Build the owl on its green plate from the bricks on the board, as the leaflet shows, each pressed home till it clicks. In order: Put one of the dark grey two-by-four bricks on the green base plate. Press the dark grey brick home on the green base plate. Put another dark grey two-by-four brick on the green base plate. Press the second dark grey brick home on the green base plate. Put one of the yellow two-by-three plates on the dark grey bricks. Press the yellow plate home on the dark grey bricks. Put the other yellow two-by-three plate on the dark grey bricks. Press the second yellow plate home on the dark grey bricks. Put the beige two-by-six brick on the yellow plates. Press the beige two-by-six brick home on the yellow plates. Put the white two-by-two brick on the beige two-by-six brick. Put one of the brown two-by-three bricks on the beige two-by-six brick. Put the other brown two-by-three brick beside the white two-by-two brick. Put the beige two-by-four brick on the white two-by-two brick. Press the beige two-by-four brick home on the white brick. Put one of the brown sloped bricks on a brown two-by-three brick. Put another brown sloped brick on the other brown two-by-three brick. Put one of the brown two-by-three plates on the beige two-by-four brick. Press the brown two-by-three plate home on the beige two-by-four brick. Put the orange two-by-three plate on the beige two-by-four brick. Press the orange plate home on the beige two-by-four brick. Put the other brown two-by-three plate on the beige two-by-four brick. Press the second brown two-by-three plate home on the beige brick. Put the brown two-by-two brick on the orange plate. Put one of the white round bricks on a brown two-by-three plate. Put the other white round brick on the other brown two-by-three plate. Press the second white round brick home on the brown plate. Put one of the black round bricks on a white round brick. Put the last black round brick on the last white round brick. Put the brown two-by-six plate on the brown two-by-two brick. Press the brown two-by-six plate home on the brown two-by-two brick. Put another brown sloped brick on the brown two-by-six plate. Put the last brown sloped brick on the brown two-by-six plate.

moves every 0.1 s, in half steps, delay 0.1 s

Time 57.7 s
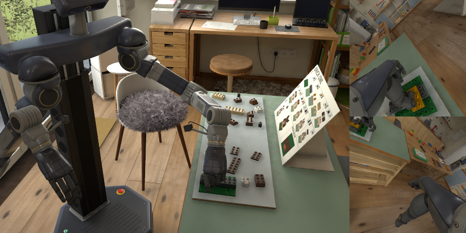C531 R420679437500600500577500436096t515488623i521606624m504606625r487607622l472604602e348683470 L532702467500600502516498599035t515487611i515419610m506456574r490460566l478461559e523666565

L498466503t500499499e508484502
L498486503t500499498
L499496502
hold
hold
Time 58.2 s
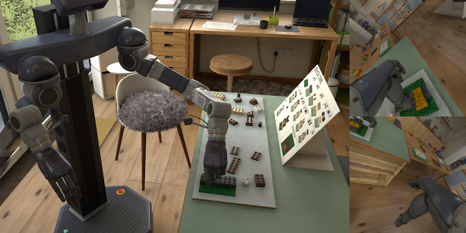C531 R420679437500600500577500436096t515488623i521606624m504606625r487607622l472604602e348683470 L532696467500600500516500599034t515486609i515419610m506456574r490460566l478461559e524663566

hold
L500484504t500502503i500498503
L501470510500494500500
L506472531498480499500
L513482555498466499500
L515492571500452500500
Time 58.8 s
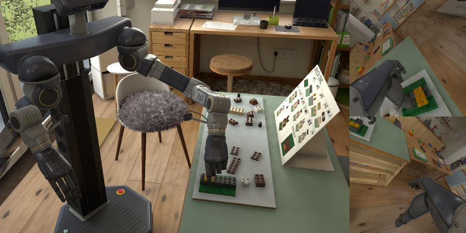C531 R420679437500600500577500436096t515488623i521606624m504606625r487607622l472604602e348683470 L533692470500600500509500600037t515488612i515417613m506456574r490460566l478461559e525663569

L515496575502444501500e493520565
L515500571500442500500e490518559
L516502566500442500500
L515504563500440500500
L513504562502440501500
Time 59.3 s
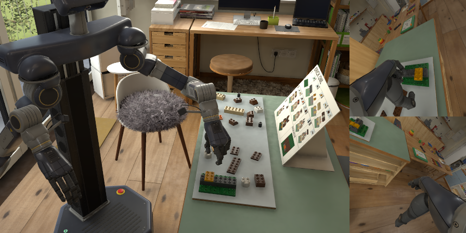C531 R420679438500600500577500436096t515488623i521606624m504606625r487607622l472604602e348683470 L537691489500600500459501591037t515488612i515417613m506456574r490460566l478461559e522669586

L511506561502440501500
L514508561502440501500e487516515
L514510561502442501500e488514514
L513512562503442499500e487516511
L514514565503440499500e484518507
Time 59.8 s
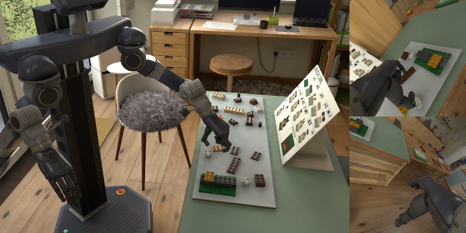C531 R420679438500600500577500436096t515488623i521606624m504606625r487607622l472604602e348683470 L542692506500600499416500553037t515488612i515417613m506456574r490460566l478461559e517675592

L515518568502440501500e482520508
L515524571502444501500e479522513
L515530568503448499500e476524514
L509532549503464499500e478520511
L504532525502480501500e483514506
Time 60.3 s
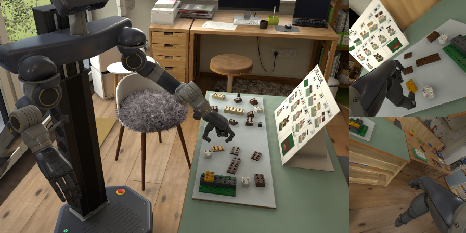C531 R420679438500600500577500436096t515488623i521606624m504606625r487607622l472604602e348683470 L546698525500600499400500501037t515488612i515417613m506456574r490460566l478461559e511682596

L500520509
L501506503
L499500502500500500500
hold
hold
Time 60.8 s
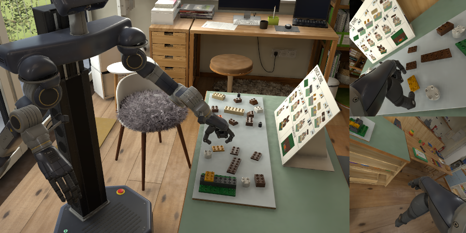C531 R420679438500600500577500436096t515488623i521606624m504606625r487607622l472604602e348683470 L546703528500600500400500492037t515488612i515417613m506456574r490460566l478461559e509684597

hold
L502520501
L503536502
L501536503
L499528502
L500514500
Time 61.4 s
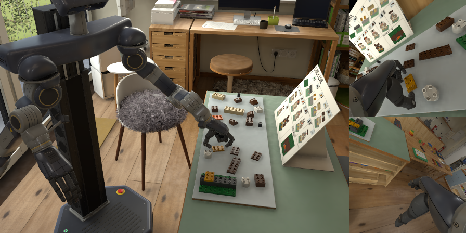C531 R420679438500600500577500436096t515488623i521606624m504606625r487607622l472604602e348683470 L547709528500600500400500492037t515488612i515417613m506456574r490460566l478461559e505686598

L499506502
hold
Li500501501
Lt501495495i501505495
Li501506495
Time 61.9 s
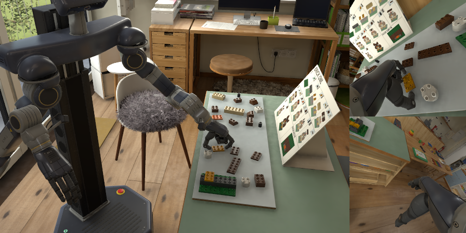C531 R420679438500600500577500436096t515488623i521606624m504606625r487607622l472604602e348683470 L547710528500600500400500492037t515489612i515418613m506456574r490460566l478461559e505687598

Lt501495496
Lt501496498i501504499
L497498501501500498500t501495499i501505499
Li500501500
Lt500498500i500502499
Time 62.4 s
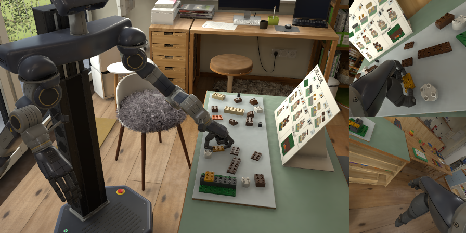C531 R420679438500600500577500436096t515488623i521606624m504606625r487607622l472604602e348683470 L547711528500600500400500492027t516482607i517425608m506456574r490460566l478461559e504687598

Lt500496499i500504498m500500497r500500497l501499498
hold
Li501505499m500500497r500500497l501500497
Lt500495499m500500497r500500497l500500498
Lm500500497l500500498
Lm500500497r500500497l501499498
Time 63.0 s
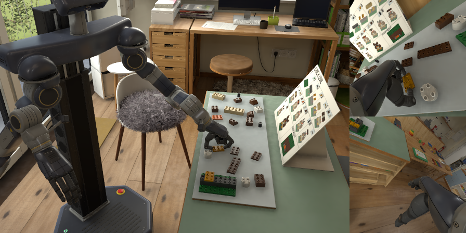C531 R420679438500600500577500436096t515488623i521606624m504606625r487607622l472604602e348683470 L547711528500600501400500492026t516482607i517424608m506456570r490460562l479461556e504687598

L499498502
L499494502m500500497r500499497l500499498
L499492502
L499488502m500500497r500499498l500500498
L500482500
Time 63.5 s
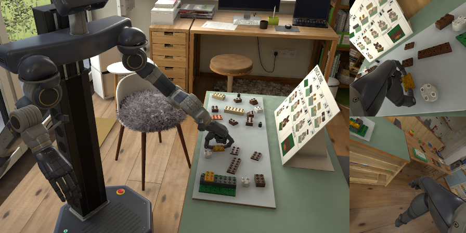C531 R420679438500600500577500436096t515488623i521606624m504606625r487607622l472604602e348683470 L547710528500600501400501492026t516481607i517424608m506456566r490459558l479459553e505687598

L499472493500508500500m500499498r500499498l500499498e519486499
L500462484500520500500e525478500
L502464464500538500500e528476500
L502472444499554502500r499498499e530474496
L501482436499560502500e525474496
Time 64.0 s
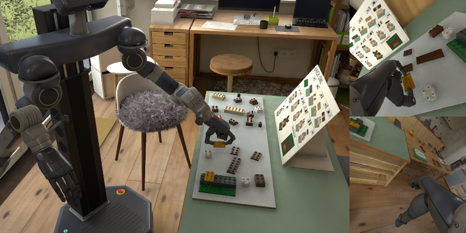C531 R420679438500600500577500436096t515488623i521606624m504606625r487607622l472604602e348683470 L547702524501600501400501508027t516481607i517424608m506455563r490458556l478458551e510682597

L502490439498562499500e522476498
L503492442498562499500
L501494445497562501500
L501494445497562501500
L503496446498562499500
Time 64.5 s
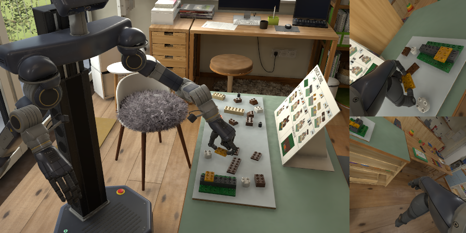C531 R420679438500600500577500436096t515488623i521606624m504606625r487607622l472604602e348683470 L548699507500600501422500563027t516481607i517424608m506455563r490457555l478458551e517675596

L503496446500562500500
L503496446499562502500e526466471
L502496444497562501500e526466462
L502496439498560499500
L502498435498560499500
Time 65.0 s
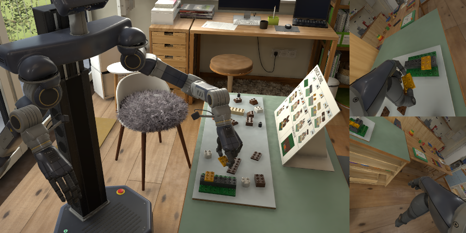C531 R420679438500600500577500436096t515488623i521606624m504606625r487607622l472604602e348683470 L549698491500600501471499596027t516481607i517424608m506455563r490457555l478458551e524667588

L503500433499558502500
L502506448499544502500
L499510465498528499500
L500508484498514499500
L499502497498504499500
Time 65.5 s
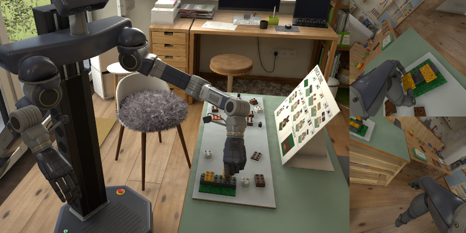C531 R420679437500600500577500436096t515488623i521606624m504606625r487607622l472604602e348683470 L549700475500600501516499599027t516481607i517424608m506455563r490457555l478458551e526660570

hold
hold
hold
L502506505
L501510507
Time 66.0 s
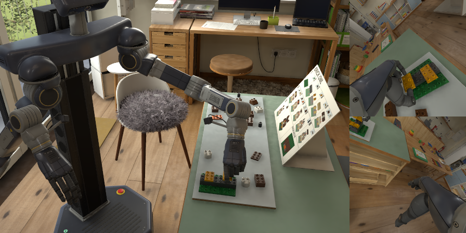C531 R420679438500600500577500436096t515488623i521606624m504606625r487607622l472604602e348683470 L549700474500600500518500598027t516481607i517424608m506455563r490457555l478458551e526661569

L502508505
hold
hold
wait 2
L498500503
hold
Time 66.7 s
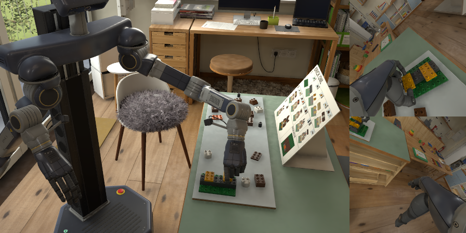C531 R420679438500600500577500436096t515488623i521606624m504606625r487607622l472604602e348683470 L550702475500600500518500598027t516481607i517424608m506455563r490457555l478458551e526661570

L499502502
L499504502
L499504502
L499504502
L499506502
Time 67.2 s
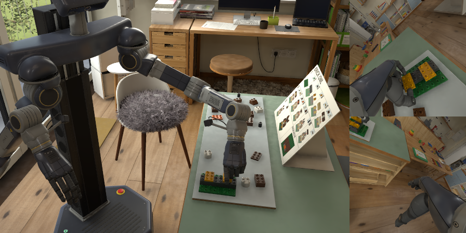C531 R420679438500600500577500436096t515488623i521606624m504606625r487607622l472604602e348683470 L550703475500600500518500598027t516481607i517424608m506455563r490457555l478458551e526662570

L499508502
L498510503
L498514503
L498510503502500501500
L499506502
